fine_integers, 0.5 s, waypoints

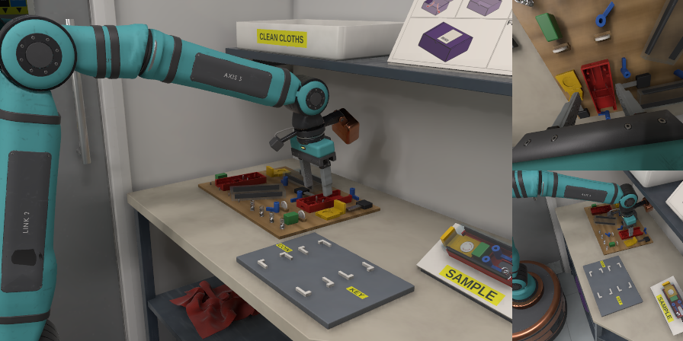R 733 -93 63, 18 -1 -98, 7 100 0, 64. Camera -48 -973 482, 54 78 -31, 82 -57 -2
73326,-9255,6253,1029,29563,-45,6373

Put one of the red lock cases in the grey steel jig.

73499,-8753,3373,1065,31383,-45,6373
